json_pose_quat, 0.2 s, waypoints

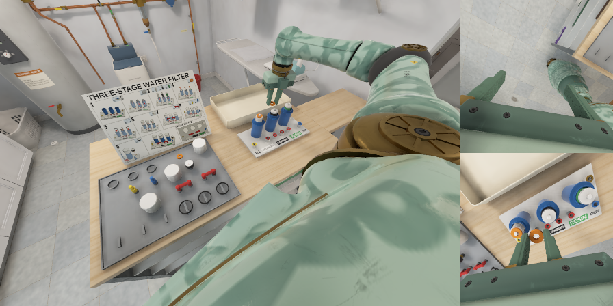R 390 -576 193, 1 1 -100, -48 -87 -2, 26. L 318 466 334, 0 0 -100, 0 -100 0, 110. Base. Head -43 52. Camera 99 -51 575, 44 -42 -79, -69 -73 0
{"right": {"position": [0.390, -0.576, 0.193], "rotation": [0.007, -0.968, 0.250, -0.003], "gripper": 0.026}, "left": {"position": [0.318, 0.466, 0.334], "rotation": [0.000, 1.000, 0.000, 0.000], "gripper": 0.110}, "base": [0.000, 0.000, 0.000], "head": [-0.757, 0.914]}

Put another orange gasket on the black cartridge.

{"right": {"position": [0.387, -0.608, 0.168], "rotation": [0.011, -0.969, 0.248, 0.004], "gripper": 0.024}, "base": [0.000, 0.000, 0.001], "head": [-0.741, 0.915]}
